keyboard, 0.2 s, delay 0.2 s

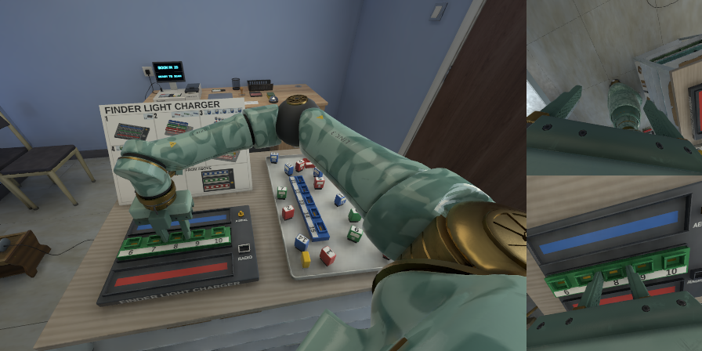R -210 415 291, 0 100 0, 99 0 16, 41. L -474 239 -136, 0 100 -1, 44 0 90, 110. Base. Head -44 39. Camera 470, 0 62 78, 100 0 0

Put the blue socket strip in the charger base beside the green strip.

R> d38 r14 w15 q10 x1
